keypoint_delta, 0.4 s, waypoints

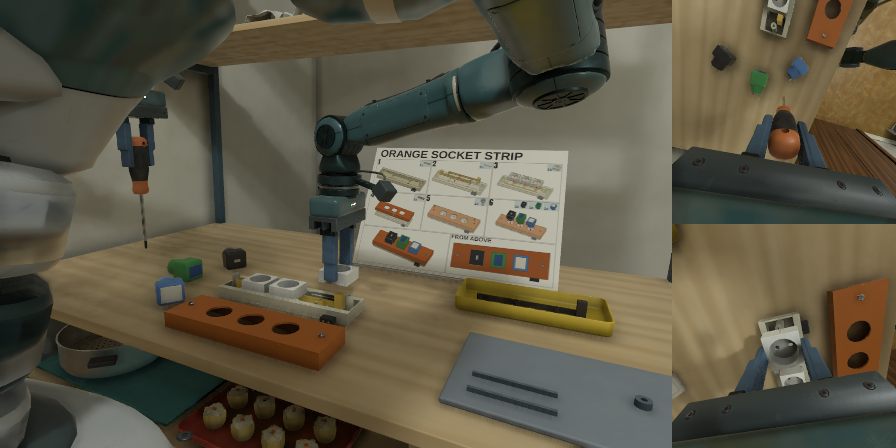R 6 202 627, 0 100 0, -44 0 -90, 45. L -352 36 730, 1 100 0, -40 0 -92, 33. Base. Camera 281, 0 20 98, 100 -1 0

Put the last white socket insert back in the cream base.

R467516519495500492504500509 L500500500513499529487499469 B500500500
